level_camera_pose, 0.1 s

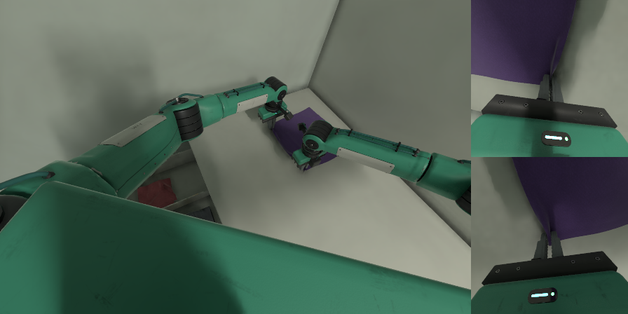R 269 668 386, 9 99 6, 91 -10 40, 9. L 162 668 598, 10 99 5, -91 11 -40, 4. Base. Head 14 57. Camera 1481, 0 84 54, 100 0 0
R567667346509599506591490540009 L540667399510599505409511460004 B500500500 E500500

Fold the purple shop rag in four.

R568668347512599506591486540008 L541668400513599506409514460006
